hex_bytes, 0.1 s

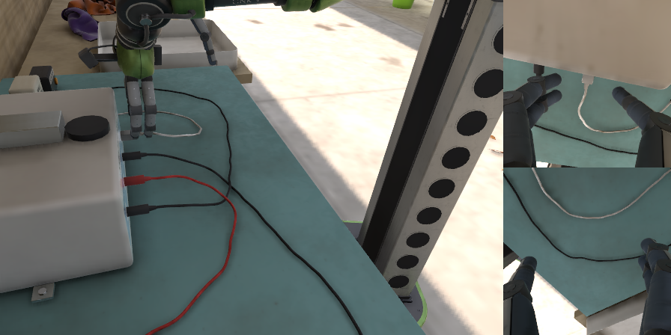R -142 276 805, -3 100 -2, -98 -2 19, 126, tips 0 -75 146, 12 74 147, -12 74 147. L -188 326 589, -8 100 -5, -42 1 91, 64, tips 0 41 146, 12 -40 146, -12 -40 147. Base. Camera 412, 3 58 81, 100 -6 0

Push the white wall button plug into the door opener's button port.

7FD7FB7FD80080080000080080080080080080080080080079B7EF79C7EE8C98197A9800800800800800800800800800800800800
